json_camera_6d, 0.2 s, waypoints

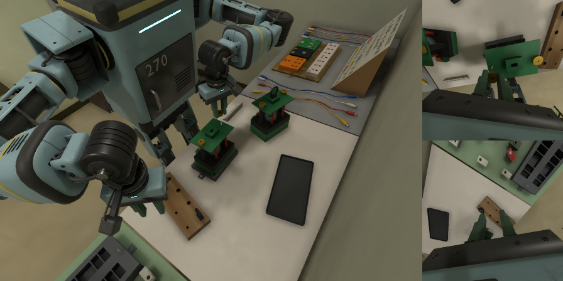R -131 152 489, 10 66 75, -99 16 -1, 30. L 31 -98 764, 10 65 75, -87 42 -25, 21. Base. Camera 731, -10 -65 -75
{"right": {"position": [-0.131, 0.152, 0.489], "rotation": [0.120, 0.738, -0.664, -0.988, 0.155, -0.006], "gripper": 0.030}, "left": {"position": [0.031, -0.098, 0.764], "rotation": [0.478, 0.629, -0.613, -0.873, 0.419, -0.250], "gripper": 0.021}, "base": [0.000, 0.000, 0.000]}

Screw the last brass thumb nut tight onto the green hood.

{"right": {"position": [-0.131, 0.152, 0.489], "rotation": [0.120, 0.738, -0.664, -0.988, 0.155, -0.006], "gripper": 0.030}, "left": {"position": [0.033, -0.090, 0.773], "rotation": [0.477, 0.630, -0.613, -0.873, 0.419, -0.249], "gripper": 0.000}, "base": [0.000, 0.000, 0.000]}
